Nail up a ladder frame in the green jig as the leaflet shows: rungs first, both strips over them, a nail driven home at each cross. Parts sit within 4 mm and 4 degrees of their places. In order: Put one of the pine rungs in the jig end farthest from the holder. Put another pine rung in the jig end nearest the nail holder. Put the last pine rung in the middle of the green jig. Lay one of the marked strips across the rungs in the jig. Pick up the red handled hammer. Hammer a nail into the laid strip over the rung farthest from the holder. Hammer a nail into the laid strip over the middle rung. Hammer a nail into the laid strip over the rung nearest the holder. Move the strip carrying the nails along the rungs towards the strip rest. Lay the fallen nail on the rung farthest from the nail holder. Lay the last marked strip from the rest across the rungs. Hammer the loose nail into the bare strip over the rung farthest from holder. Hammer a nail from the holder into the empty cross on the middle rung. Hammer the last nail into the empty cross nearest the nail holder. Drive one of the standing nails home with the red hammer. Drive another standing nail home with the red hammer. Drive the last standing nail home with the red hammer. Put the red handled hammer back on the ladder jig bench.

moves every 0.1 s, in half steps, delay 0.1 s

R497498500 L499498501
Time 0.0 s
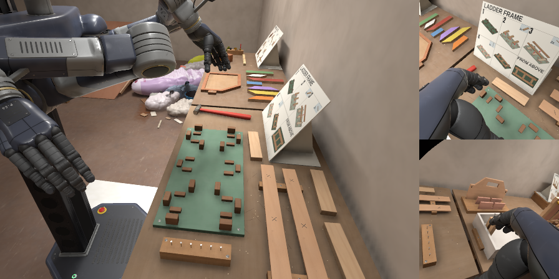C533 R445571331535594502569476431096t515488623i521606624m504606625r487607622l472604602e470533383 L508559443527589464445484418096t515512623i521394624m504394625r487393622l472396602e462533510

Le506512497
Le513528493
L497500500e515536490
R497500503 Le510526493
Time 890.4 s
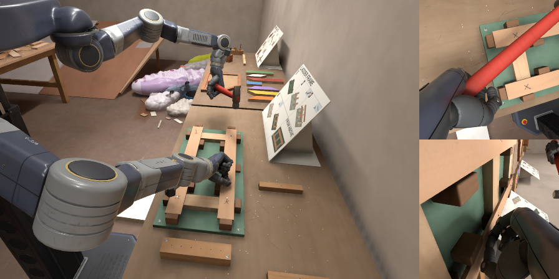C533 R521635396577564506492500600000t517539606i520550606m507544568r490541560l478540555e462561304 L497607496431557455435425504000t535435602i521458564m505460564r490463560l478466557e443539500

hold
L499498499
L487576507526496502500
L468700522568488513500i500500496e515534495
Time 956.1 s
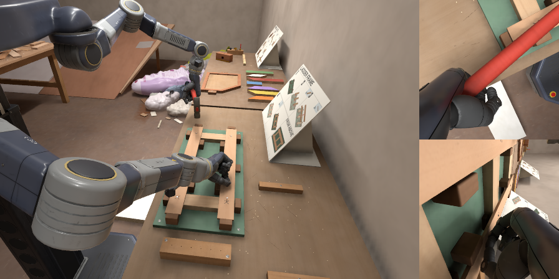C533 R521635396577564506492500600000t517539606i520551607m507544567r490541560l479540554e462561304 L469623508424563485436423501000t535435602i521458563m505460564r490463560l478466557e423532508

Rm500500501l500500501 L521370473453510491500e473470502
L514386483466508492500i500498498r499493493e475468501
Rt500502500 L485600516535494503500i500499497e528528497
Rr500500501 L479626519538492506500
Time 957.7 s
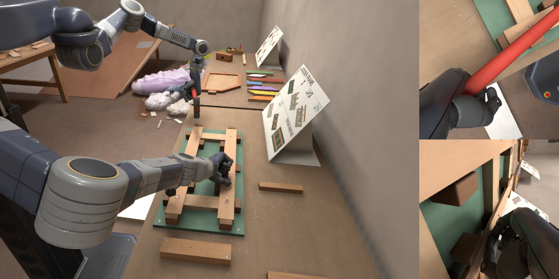C533 R521635396577564506492500600000t517538606i520550606m507544568r490542561l478541555e462561304 L471610506425562478434426515000t535435602i520458564m505460564r490463560l478466557e423531507

L498488496
hold
L499498499496500499500i500499496
L498496496
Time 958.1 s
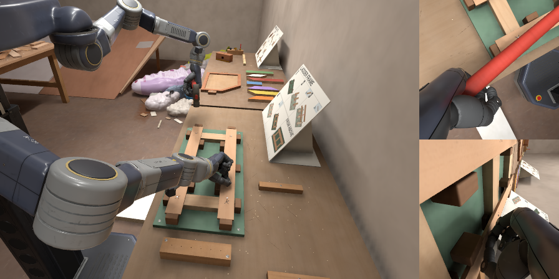C533 R521635396577564506492500600000t517539606i520550606m507544568r490542561l478541555e462561304 L471607505425562476434427518000t535435602i521458564m505460564r490463560l478466557e422529507

L498498496
L498506496490500496500m500498499r499493492
L496514496484498496500
L494516494484498496500
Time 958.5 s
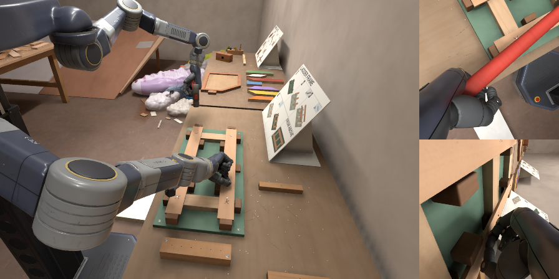C533 R521635396577564506492500600000t517539606i520550606m507544568r490542561l478541555e462561304 L471608504425561474434428521000t535435602i521458564m505460564r490463560l478466557e422530508

L496512496489498497500m500499498
L497504497
hold
L498498496496500496500
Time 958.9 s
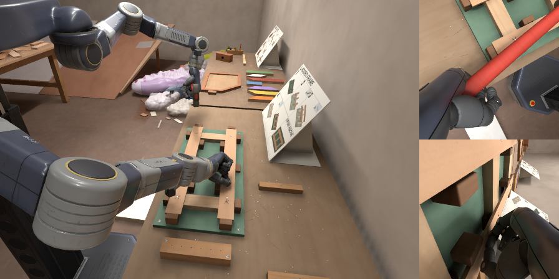C533 R521635396577564506492500600000t517539606i520550606m507544568r490542561l478541555e462561304 L471611504426560470433429523000t535435602i521458564m505460564r490463560l478466557e422534509

hold
hold
L497518503506500500500
L485634530547494509500e530530498
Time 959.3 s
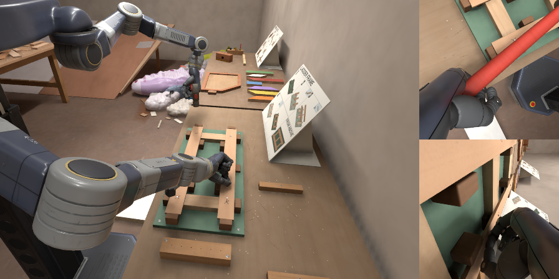C533 R521635396577564506492500600000t517539606i520550606m507544568r490542561l478541555e462561304 L471611504426561470433430523000t535435602i521458564m505460564r490463560l478466557e421534509

L477714547572490514500e555554492
L493546510513498501500i501499496e510510498
L518342467447506486500e461462507
L503440489486502495500e484484502
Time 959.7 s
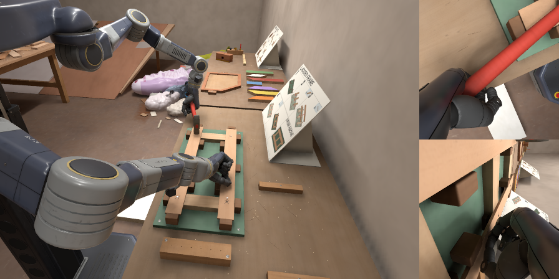C533 R521635397576564506492500600000t517539606i520550606m507544568r490542561l478541555e462561304 L469628508424562479436424507000t535435602i521458564m505459564r490463560l478466557e426540508

L479644530551496507500i500499496e539542493
L489576514523498505500e518522498
L519354468447506488500i500498497e468466505
L508402483472504492500e477474503
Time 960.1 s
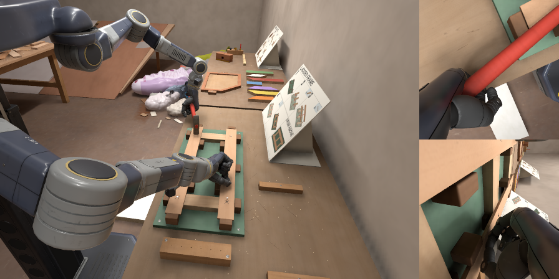C533 R521635396576564506492500600000t517538606i520550606m507544568r490542561l478541555e462561304 L469630509424562480436423505000t535435602i521458563m505459564r490463560l478466557e427540508

L484618523544496506500e534532494
L483610520534496508500i500498498e528532497
L515390476459506491500e472476503
L512374476460504490500i499498498r499493493e469464504
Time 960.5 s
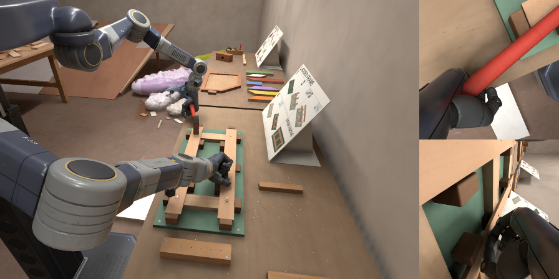C533 R521635396576564506492500600000t517538606i520550606m507544568r490542561l478541555e462561304 L469633509424562481437423504000t535435602i521458563m505459564r490463560l478466557e427541508

L489574514528498502500e523522497
L482632527544494509500e537542496
L508438486477504495500e487484502
L513354471453506488500m500499498
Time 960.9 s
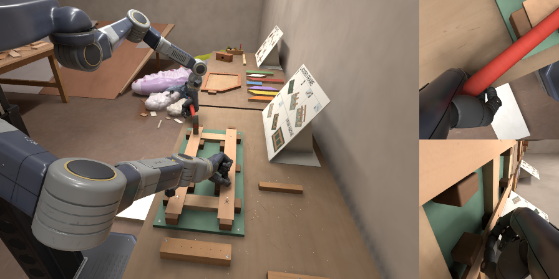C533 R521635396577564506492500600000t517539606i520550606m507544568r490542561l478541555e462561304 L468635509424562483437423502000t535435602i520458564m505459564r490463560l478466557e428541508

L494528503513500501500e508506497
L481648529551494510500i501499497e542544493
L501488496493500499500i501499497e497498500
L518342467447506488500r500493493e462460505
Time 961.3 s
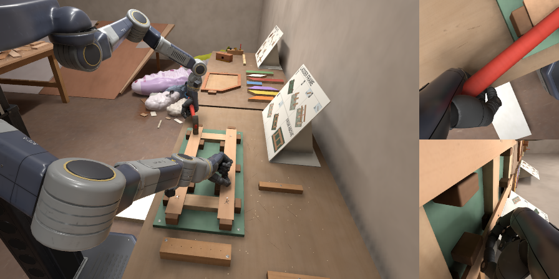C533 R521635396577564506492500600000t517539606i520550606m507544568r490542561l478541555e462561304 L468637509423562484437422500000t535435602i520458564m505460564r490464560l478466558e428541508

L498482496500502497500e497494500
L479652530553494509500e548546493
L494534506507498504500e510512498
Rt501502499 L520340467445506489500r499493493e462462505
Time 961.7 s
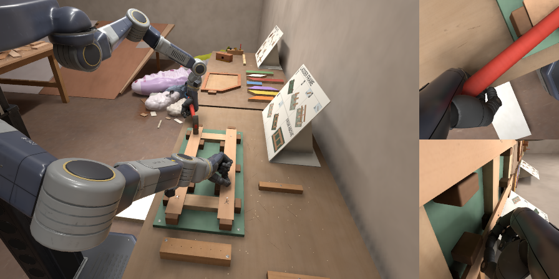C533 R521635396577564506492500600000t517539606i520550606m507544568r490542561l478541555e462561304 L468638509423562485437422499000t535436602i521458563m506460564r491464560l478466558e428540508

L504440487486502495500e484482502
L478646529551496507500e542542493
L488576513523498505500e521524498
Rt500502499 L519356468449506490500e466466504
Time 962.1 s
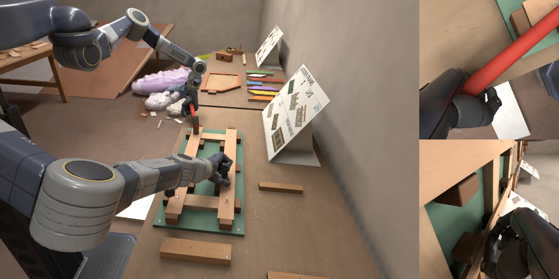C533 R521635396577564506492500600000t517539606i520550606m507544568r490542561l478541555e462561304 L467638509423562485437422498000t535436602i521458563m505460564r490464560l478466558e428540508

L509404481472504492500e477476503
L484620523543496505500e535536495
L483610520534496508500r499493493e528532497
L514390474460506492500e475474503
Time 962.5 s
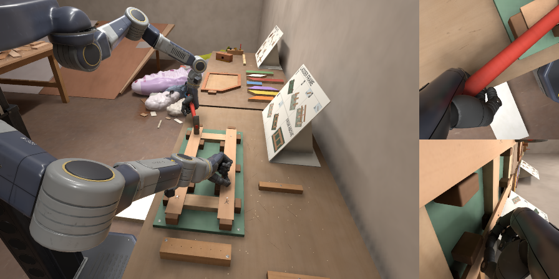C533 R521635396577564506492500600000t517539606i520551606m507544568r490542561l478541555e462561304 L467638509423562485437422498000t535435602i521458563m506460564r490464560l478466558e427539508

L512374476462506491500
L489576514528498502500m500499498e523524497
L481634526544494509500e535538495
L508438486476504496500e484488502
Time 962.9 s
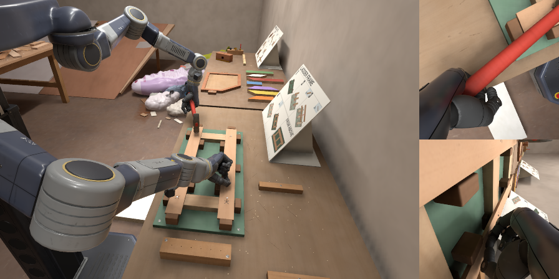C533 R521635396577564506492500600000t517539606i520551606m507544568r490542561l478541555e462561304 L467636509423562484437422500000t535435602i521458563m506460564r490463560l478466558e426538508

L516354471453506488500e465462505
L493528504514500500500i499500496e510506498
L478648529550494509500e541544495
L500490494493502499500e499502501
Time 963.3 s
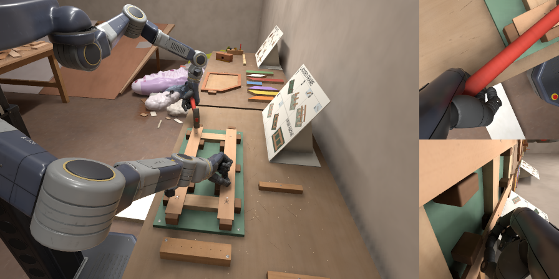C533 R521635396577564506492500600000t517539606i520551607m507544568r490542561l478541555e462561304 L468633509424563483436423501000t535435602i520458564m506460564r490463560l478466557e425537508

L519344466447506488500i500498497e465462505
L500482497499500499500e501494499
L479654530553494509500e542546493
L494536503509500503500m499499499e508514500
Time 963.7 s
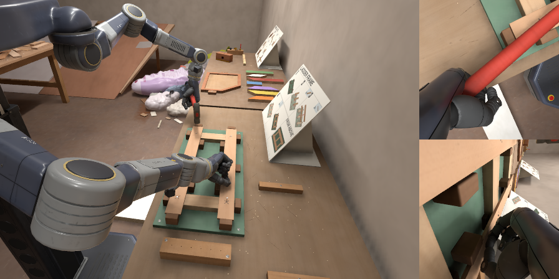C533 R521635396577564506492500600000t517539606i520551607m507544568r490542561l478541555e462561304 L468631509424563482436423503000t535435602i520458564m505460564r490463560l478466557e425536508

L519340466445506489500e463458504
L504440490486502495500i501499497e489480500
L481646529551496507500r499493492e542544493
L489578512521498507500m501499499e521526498
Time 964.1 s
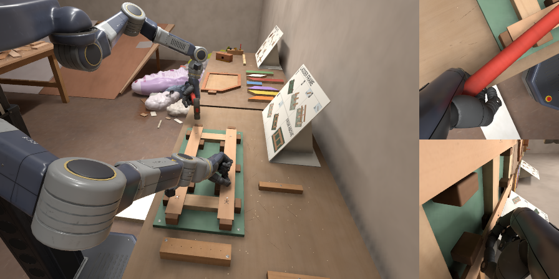C533 R521635396577564506492500600000t517539606i520551607m507544568r490542561l478541555e462561304 L469629508425563481435424505000t535435602i520458563m505459564r490463560l478466557e424535508

L519356468449506490500e466464504
L508404480472504492500m501500498e476470502
L484620523544496506500e534534494
L483612520534496508500e528534497
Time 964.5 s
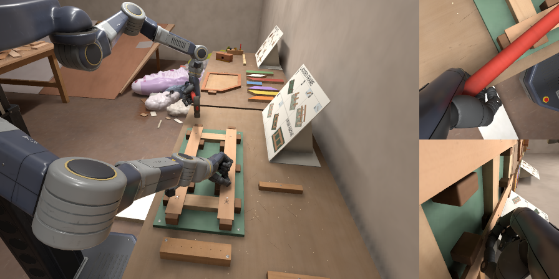C533 R521635396577564506492500600000t517539606i520551607m507544568r490542561l478541555e462561304 L469626508425563479435425507000t535435602i521458563m506460564r490463560l478466557e424534508

L515390473459506491500e472474503
L520304459436508486500r499493493e458454504
L509378470462508488500
L498468490487502496500
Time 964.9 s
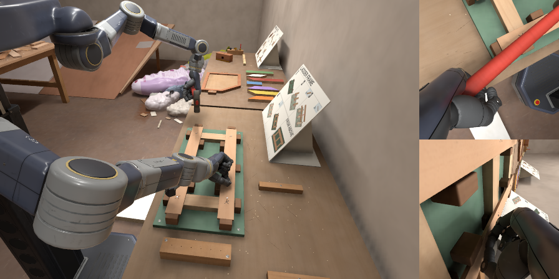C533 R521635396577564506492500600000t517539606i520551607m507544568r490542561l478541555e462561304 L471612504426561470433429522000t535435602i521458564m506460564r490463560l478466557e423533508

L501496499494500500500m499499499
hold
Li499499497
hold
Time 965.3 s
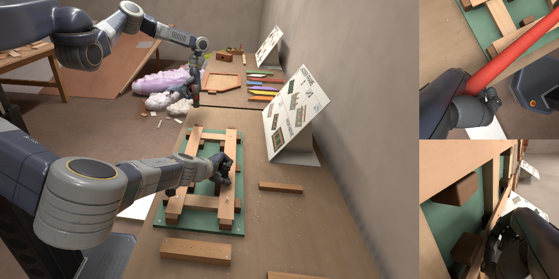C533 R521635396577564506492500600000t517539606i520550606m507544568r490542561l478541555e462561304 L471611504426560470433429524000t535435602i521458564m505460564r490463560l478466557e423533508

hold
Li500499496
L497504500499500499500m500498498
L488600522534494505500e516524501
Rt501501499 L477712544577488512500i500500496e551548493
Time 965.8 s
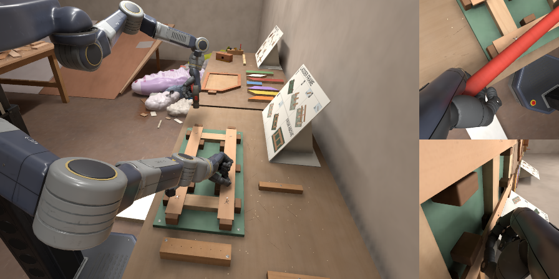C533 R521635396577564506492500600000t517539606i520550606m507544568r490542561l478541555e462561304 L471614505426561472434428520000t535435602i520458564m505460564r490463560l478466557e423533508

L488594519534496505500e523520497
L515364470454506487500m501499498e462466505
L507404481473504491500e472472503
Rt500502500 L485620524543496505500e537534493
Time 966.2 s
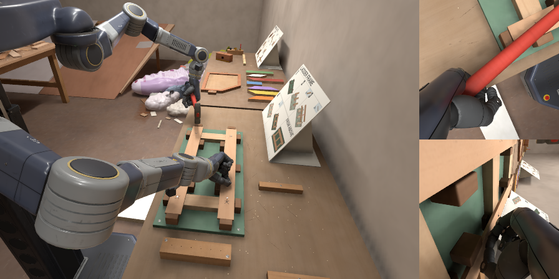C533 R521635396577564506492500600000t517538605i520550606m507544568r490542561l478541555e462561304 L471619506426562475434426512000t535435602i520459563m506459564r490463560l478466557e425535508

L486612520533496506500e531532496
L515390476459506491500i500498497e470476505
Ri500501501 L512372476462506491500
L488576513528498502500m499499498e521518495
